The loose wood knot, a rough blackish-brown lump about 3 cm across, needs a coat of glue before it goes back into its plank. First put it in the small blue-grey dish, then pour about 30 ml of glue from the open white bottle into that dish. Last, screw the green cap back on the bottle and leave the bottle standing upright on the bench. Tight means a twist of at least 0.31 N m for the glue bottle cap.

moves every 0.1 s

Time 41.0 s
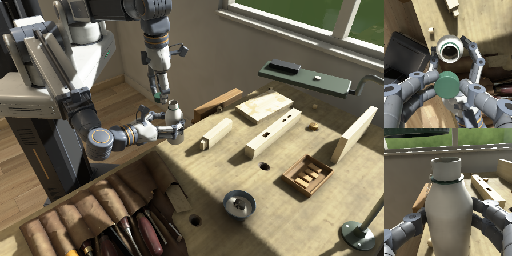C540 R482632415573519566567499426046t500470645i512533647m488533646e424612394 L475605412500600500538500408025t500522646i512481647m488479647e461551432

L499499501
hold
hold
hold
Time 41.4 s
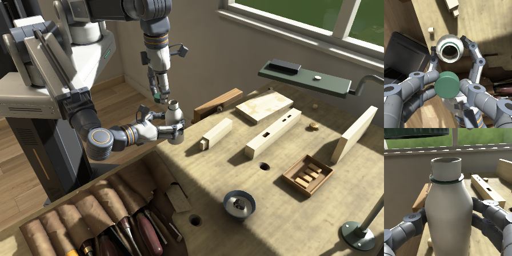C540 R482632415573519566567499426046t500470645i512533647m488533646e424612394 L475605412500600500538500408025t500522646i512481647m488479647e461551432

hold
hold
hold
hold
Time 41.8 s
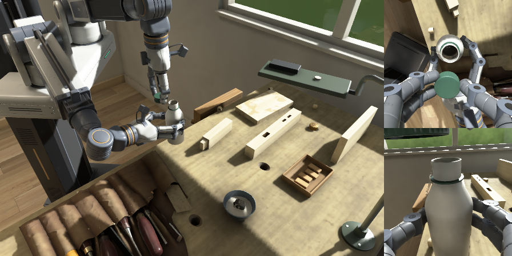C540 R482632415573519566567499426046t500470645i512533647m488533646e424612394 L475605412500600500538500408025t500522646i512481647m488479647e461551432

hold
hold
hold
hold
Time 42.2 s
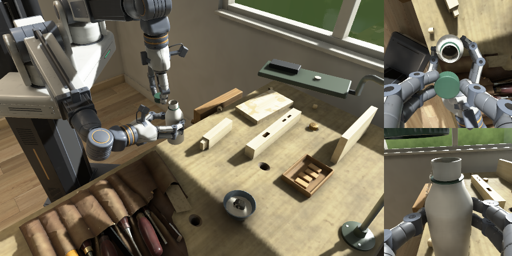C540 R482632415573519566567499426046t500470645i512533647m488533646e424612394 L475605412500600500538500408025t500522646i512481647m488479647e461551432

hold
hold
hold
hold
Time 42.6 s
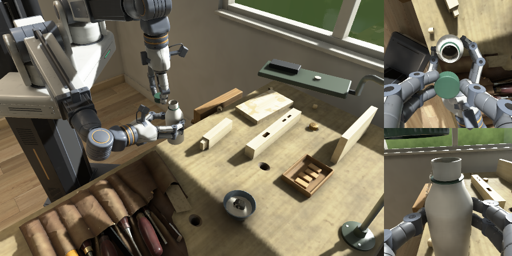C540 R482632415573519566567499426046t500470645i512533647m488533646e424612394 L475605412500600500538500408025t500522646i512481647m488479647e461551432

hold
hold
hold
hold
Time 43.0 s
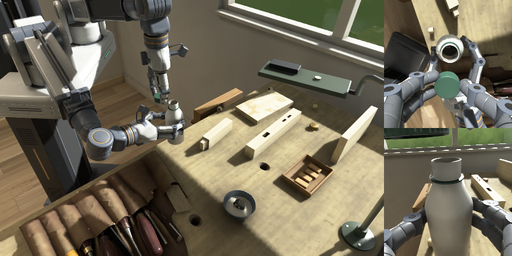C540 R482632415573519566567499426046t500470645i512533646m488533646e424612394 L475605412500600500538500408025t500522646i512481647m488479647e461551432

hold
hold
hold
hold
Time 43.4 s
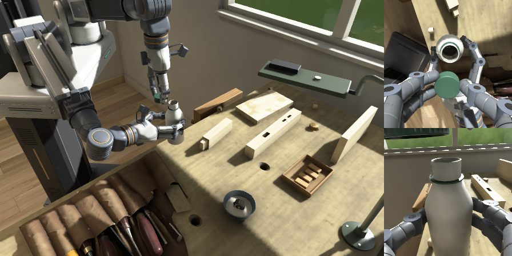C540 R482632415573519566567499426046t500470645i512533647m488533646e424612394 L475605412500600500538500408025t500522646i512481647m488479647e461551432

hold
L503500503
L507501504t500486495i500509498m500513496
L513503506499500499500t500475489i500518494m500521492
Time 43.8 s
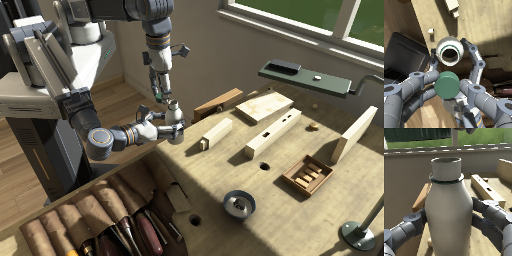C540 R482632415573519566567499426046t500470645i512533647m488533646e424612394 L476605413500600500538500408025t500522646i512481647m488479647e462551432

L516505507t500467482i500525489m500528487
L515506507m500528487
L512506506t500468483m500529487
L507505504
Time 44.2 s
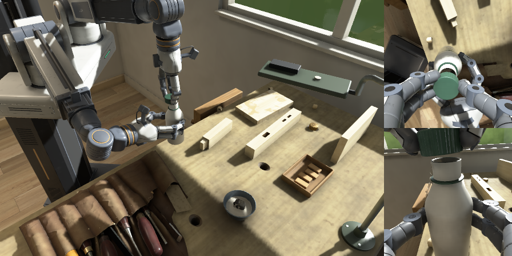C540 R482632415573519566567499426046t500470645i512533647m488533646e424612394 L482608415500600499538499408022t500520644i512482647m488479647e467554434

L502504502
hold
hold
hold
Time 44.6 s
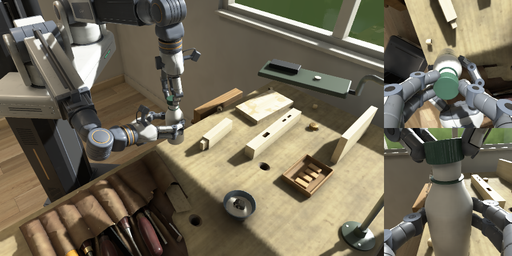C540 R482632415573519566567499426046t500470645i512533646m488533646e424612394 L483610415500600499538499408022t500520644i512482646m488479647e467555435

hold
hold
hold
L500500501
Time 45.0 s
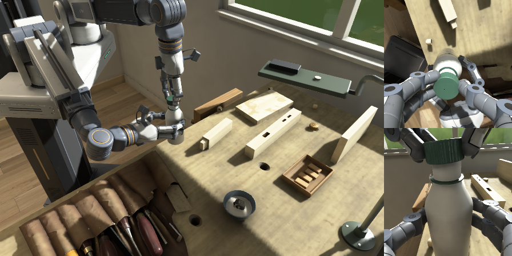C540 R482632415573519566567499426046t500470645i512533646m488533646e424612394 L483610415500600499538499408022t500520644i512482646m488479647e467555435

L501503501
L501505502
L500505502
L499503501
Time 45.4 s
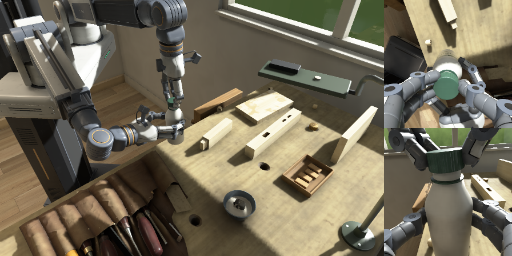C540 R482632415573519566567499426046t500470645i512533647m488533646e424612394 L484612415500600499538499408022t500520644i512482646m488479647e468557435

L499503501
L499504501
R499498501500500500500 L499498501
hold
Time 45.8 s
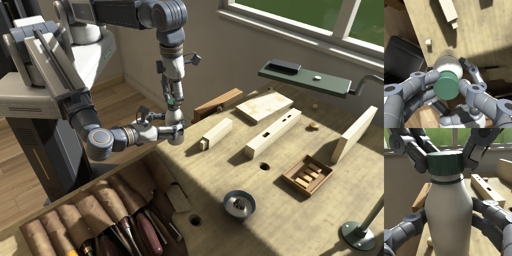C540 R482633415573519566567499426046t500470645i512533646m488533646e424613394 L484612415500600500538500408022t500520644i512482646m488479647e468557434

hold
hold
hold
hold
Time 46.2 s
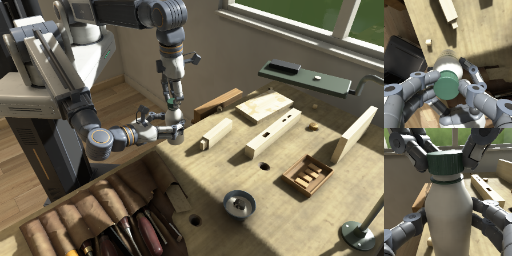C540 R482632415573520566567499426046t500470645i512533646m488533646e423612394 L484612415500600500538500408022t500520644i512482646m488479647e468557434

hold
hold
L500500501
L500501501
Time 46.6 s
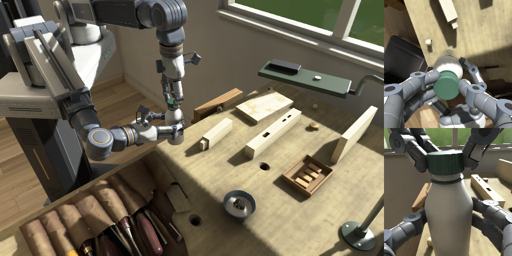C540 R482632415573520566567499426046t500470645i512533646m488533646e423612394 L484612415500600500538500408022t500520644i512482646m488479647e468557434

L499502501
hold
L499501501
hold
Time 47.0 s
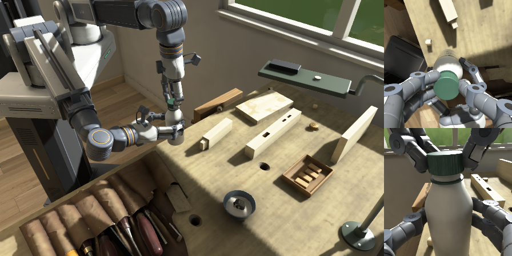C540 R482633415573520566567499426046t500470645i512533646m488533646e423613394 L484613415500600500538500408022t500520644i512482646m488479647e468558434

hold
L500500501
hold
L499499501
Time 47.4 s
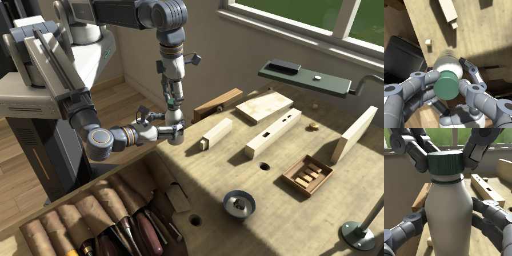C540 R482633415573520566567499426046t500470645i512533646m488533646e424613394 L484612415500600500538500408022t500520644i512482646m488479647e468557434

L498498500
L498499500
L498499502
hold
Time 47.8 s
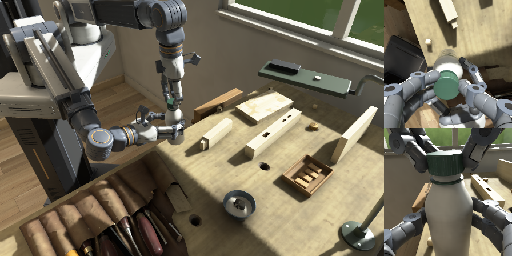C540 R482632415573519566567499426046t500470645i512533646m488533646e423612394 L483612415500600500538500408022t500520644i512482646m488479647e468557434

hold
L500501501
L499501502
L499501502t500469484m500529486
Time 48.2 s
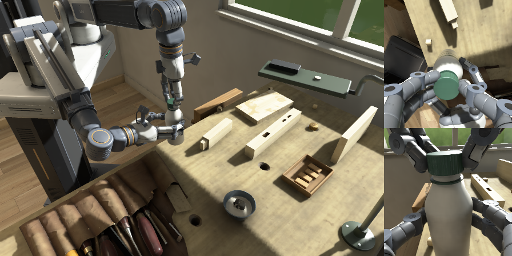C540 R482633415573520566567498426046t500470645i512532646m488533646e423613394 L483612415500600500538500408022t500520644i512482646m488479647e468557435

L499501501
L499500501
L500499502
L500499503
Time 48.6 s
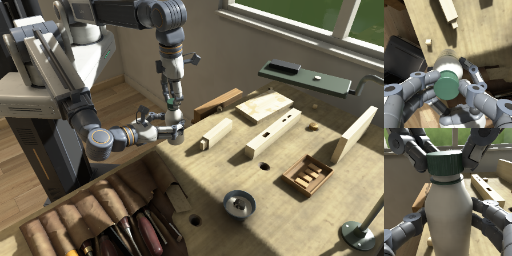C540 R482633415573520566567499426046t500470645i512532646m488533646e423613394 L483612415500600500538499408022t500520645i512483646m488479646e468557435

hold
L501499501
hold
L500501502
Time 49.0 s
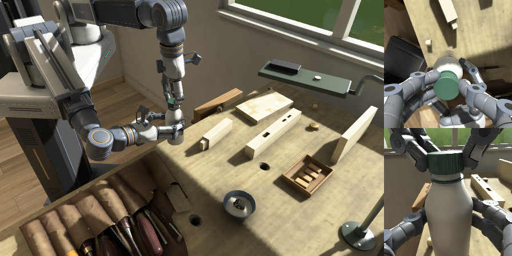C540 R482632415573520566567499426046t500470645i512533646m488533646e424612394 L484612415500600499538499408022t500520645i512483646m488479646e468557435

hold
L500501501
hold
hold
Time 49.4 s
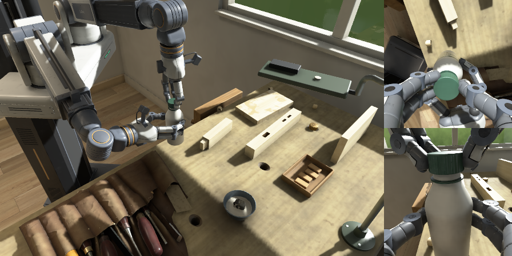C540 R482633415573520566567499426046t500470645i512533646m488533646e424613394 L484613415500600499538499408022t500520645i512483646m488479646e468558435

L499499500
L500499500
L500499499
L499499499
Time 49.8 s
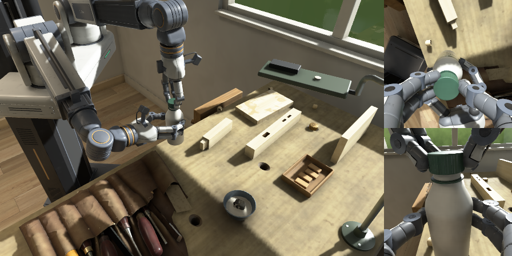C540 R482632415573520566567499426046t500470645i512533646m488533646e424612394 L484612415500600500538500408022t500520645i512482646m488479646e468557434

hold
L499501500
hold
L500501501
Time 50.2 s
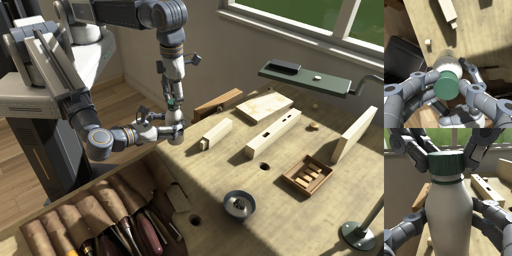C540 R482633414573520566567499426046t500470645i512533646m488533646e424613394 L484612415500600500538500408022t500520645i512482646m488479646e468558434

hold
L499499499
L498499499
L498499500
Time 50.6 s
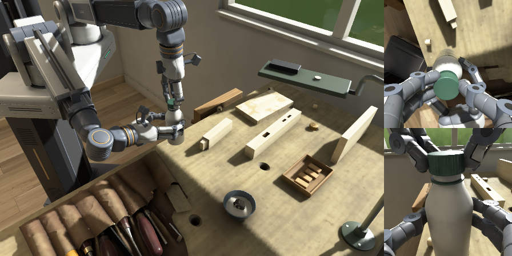C540 R482632414573520566567499426046t500470645i512533646m488533646e424613394 L484612414500600500538500408022t500520645i512482646m488479646e468557434

L497498501
L498499501
L499500500
L500501500
